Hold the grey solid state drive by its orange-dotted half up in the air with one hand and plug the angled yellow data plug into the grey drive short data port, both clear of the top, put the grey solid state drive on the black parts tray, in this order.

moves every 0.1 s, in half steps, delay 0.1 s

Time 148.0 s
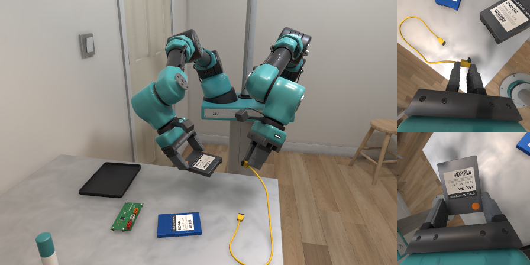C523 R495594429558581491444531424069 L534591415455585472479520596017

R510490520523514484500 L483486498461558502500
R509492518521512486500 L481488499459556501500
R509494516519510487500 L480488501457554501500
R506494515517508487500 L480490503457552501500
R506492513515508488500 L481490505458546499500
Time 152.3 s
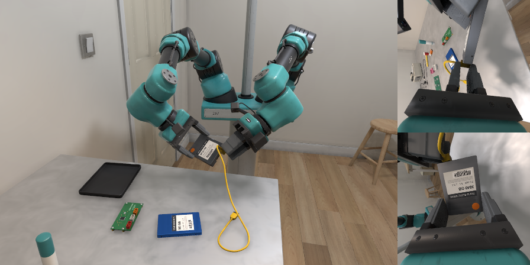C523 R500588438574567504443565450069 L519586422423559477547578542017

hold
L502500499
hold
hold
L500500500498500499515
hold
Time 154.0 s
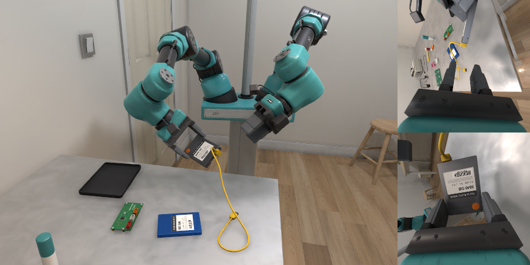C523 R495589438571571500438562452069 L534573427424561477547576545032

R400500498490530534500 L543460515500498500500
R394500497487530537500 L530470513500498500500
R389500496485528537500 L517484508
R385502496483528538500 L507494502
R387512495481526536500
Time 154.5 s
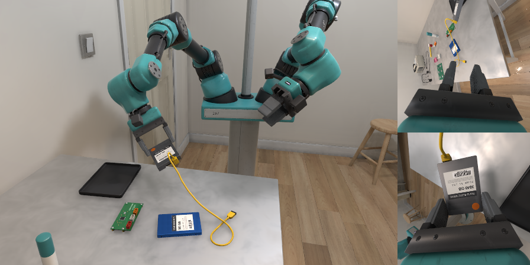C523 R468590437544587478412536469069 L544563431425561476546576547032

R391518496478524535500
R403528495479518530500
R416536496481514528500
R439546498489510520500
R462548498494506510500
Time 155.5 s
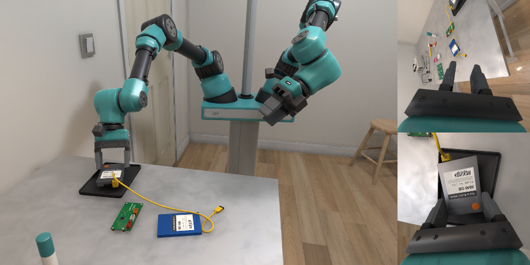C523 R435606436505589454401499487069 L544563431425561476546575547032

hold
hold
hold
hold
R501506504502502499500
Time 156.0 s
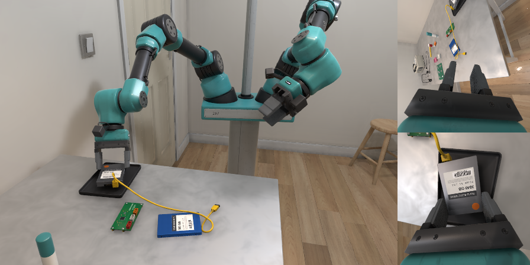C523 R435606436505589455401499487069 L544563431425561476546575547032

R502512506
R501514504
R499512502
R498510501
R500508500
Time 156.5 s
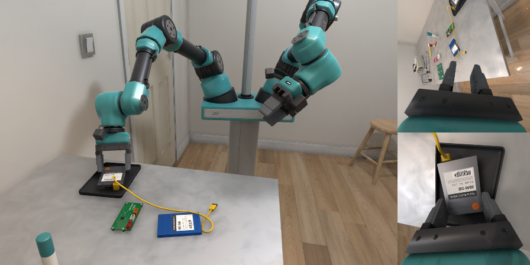C523 R435609437505589455401500488069 L544563431425561476546575547032

hold
hold
hold
R500502500500500500511
hold
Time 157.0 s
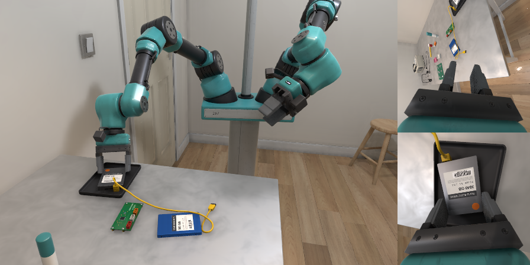C523 R435610437505589455401500488069 L544563431425561476546575547032

hold
hold
R501494502
R499476511
R497456521
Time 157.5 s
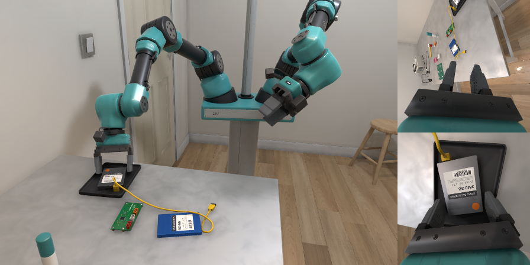C523 R435610437505589455401500488080 L544563431425561476546575547032

R499436533
R501422541498498501500
R500414546
R500418546498498501500
R502434537
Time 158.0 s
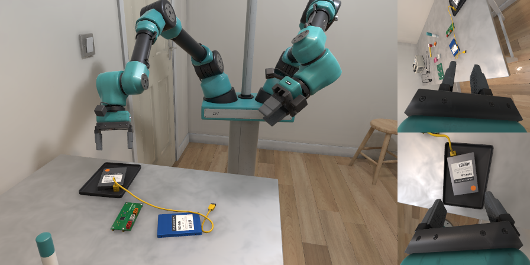C523 R435592446505589454401499487080 L544563431425561476546575547032

R503450528498500501500
R502476514
hold
R500502500
hold
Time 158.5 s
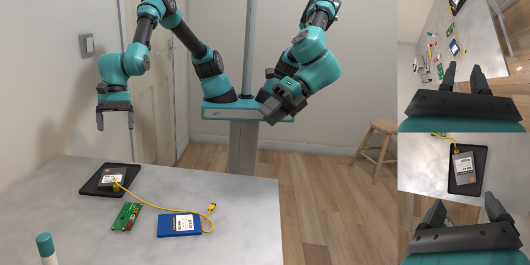C523 R435581452505588453401498487080 L544563431425561476546575547032

hold
hold
hold
hold
hold
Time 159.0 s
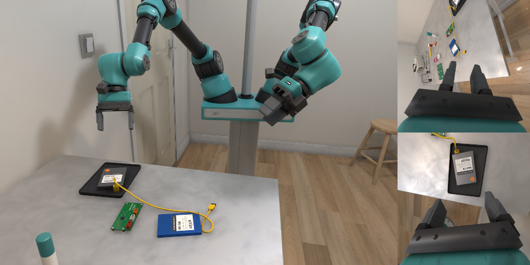C523 R435581452505588453401498487080 L544563431425561476546575547032

hold
hold
hold
hold
hold
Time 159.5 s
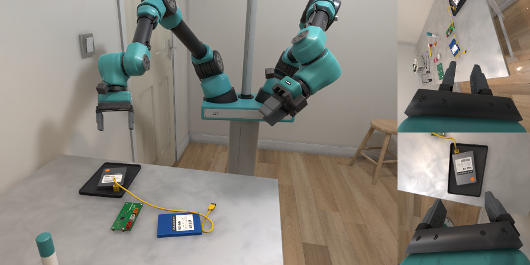C523 R435581452505588453401498487080 L544563431425561476546575547032

done
